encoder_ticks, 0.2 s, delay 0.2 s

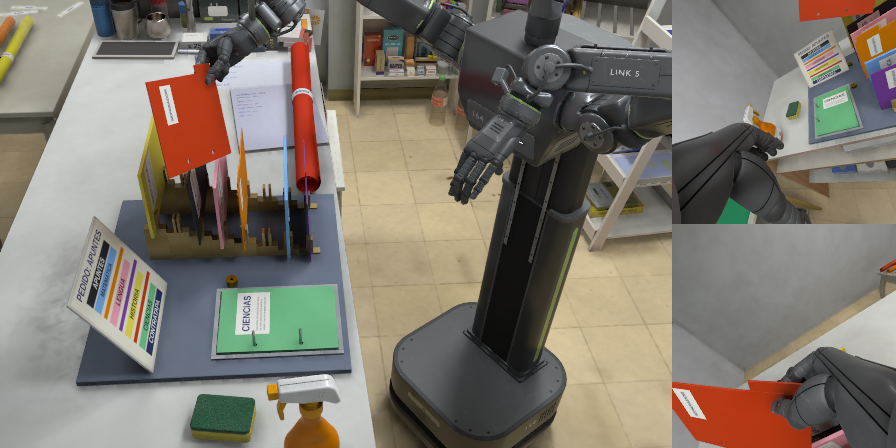R joints 131 40 -118 85 -105 48 -34, 696 -202 377, 71 61 -35, 52 -79 -33, 0, tips 12 36 103, 20 43 105, 5 44 105, -9 35 47, -18 34 43. L joints -10 130 38 121 105 -64 55, 444 222 306, 0 0 -100, -100 0 0, 81, tips 13 10 103, 18 -89 104, 3 -90 105, -11 -90 102, -24 -88 86. Torso joints 803. Base. Camera 1166 801 990, -45 -60 -66, -80 59 1
3537,2508,711,3011,851,2598,1667,0,12,36,103,20,43,105,5,44,105,-9,35,47,-18,34,43,1929,3523,2485,3423,3248,1320,2674,81,13,10,103,18,-89,104,3,-90,105,-11,-90,102,-24,-88,86,803,0,0,2048

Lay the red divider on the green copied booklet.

3526,2411,723,3062,833,2697,2041,0,20,74,74,13,21,92,3,24,90,-9,35,47,-18,35,42,1928,3522,2484,3425,3245,1322,2676,81,13,10,103,18,-89,104,3,-90,105,-11,-90,102,-24,-88,86,804,0,0,2048
